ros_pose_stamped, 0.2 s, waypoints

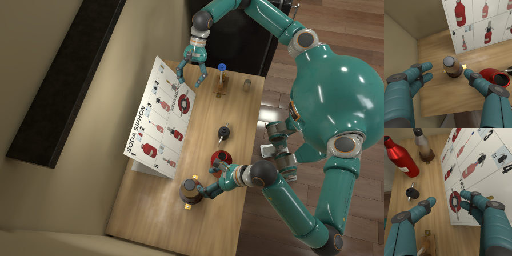R 577 -152 1052, 33 59 -73, 87 -49 0, 46, tips 0 -32 146, 12 31 146, -12 31 147. L 578 261 1098, 61 -19 -77, -57 -78 -26, 60, tips 0 40 145, 12 -38 146, -12 -38 147. Base. Camera 616 454 2028, -2 -38 -92, -99 15 -5
right_pose: {position: {x: 0.5773, y: -0.1521, z: 1.0515}, orientation: {x: -0.804, y: -0.469, z: -0.314, w: 0.186}}
right_gripper: {position: 0.0460}
right_thumb: {thumb_x: 0.0000, thumb_y: -0.0322, thumb_z: 0.1457}
right_index: {index_x: 0.0115, index_y: 0.0306, index_z: 0.1462}
right_middle: {middle_x: -0.0115, middle_y: 0.0311, middle_z: 0.1470}
left_pose: {position: {x: 0.5783, y: 0.2613, z: 1.0984}, orientation: {x: -0.881, y: 0.331, z: -0.339, w: 0.020}}
left_gripper: {position: 0.0605}
left_thumb: {thumb_x: 0.0000, thumb_y: 0.0398, thumb_z: 0.1454}
left_index: {index_x: 0.0115, index_y: -0.0378, index_z: 0.1463}
left_middle: {middle_x: -0.0115, middle_y: -0.0377, middle_z: 0.1466}
base: {forward: 0.0000, left: 0.0000, turn_left: 0.000}

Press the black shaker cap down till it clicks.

right_pose: {position: {x: 0.5778, y: -0.1517, z: 1.0512}, orientation: {x: -0.804, y: -0.469, z: -0.314, w: 0.186}}
right_gripper: {position: 0.0461}
right_thumb: {thumb_x: 0.0000, thumb_y: -0.0328, thumb_z: 0.1458}
right_index: {index_x: 0.0115, index_y: 0.0307, index_z: 0.1461}
right_middle: {middle_x: -0.0115, middle_y: 0.0309, middle_z: 0.1470}
left_pose: {position: {x: 0.5735, y: 0.2630, z: 1.1012}, orientation: {x: -0.883, y: 0.326, z: -0.338, w: 0.015}}
left_gripper: {position: 0.0607}
left_thumb: {thumb_x: 0.0000, thumb_y: 0.0390, thumb_z: 0.1454}
left_index: {index_x: 0.0115, index_y: -0.0379, index_z: 0.1461}
left_middle: {middle_x: -0.0115, middle_y: -0.0379, middle_z: 0.1466}
base: {forward: -0.0001, left: 0.0003, turn_left: 0.000}
